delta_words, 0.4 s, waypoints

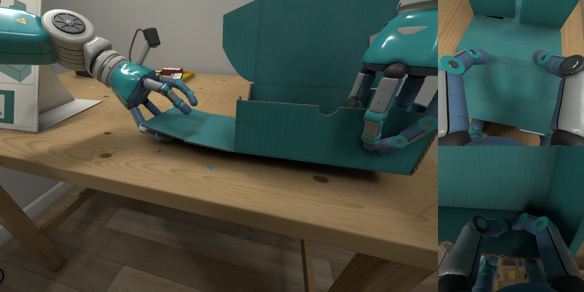R 189 118 195, -7 99 -12, 53 -7 -84, 0, tips 0 -6 121, 7 0 121, 0 7 123, -7 0 123. L -74 151 330, 80 57 -15, 36 -68 -64, 70, tips 0 42 123, 42 0 123, 0 -41 123, -42 0 123. Base. Head 9 33. Camera 194, 0 55 84, 100 0 0

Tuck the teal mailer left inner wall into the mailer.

R left 5 down 32 near 11 tipaway 10 ccw 1 tipright 4 close 1t500523482i467500469m502463464r535500465 L right 7 up 3 near 2 tipaway 7 cw 6 tipright 2 open 1t500500500i500500500m500501500r500500500 B500500500
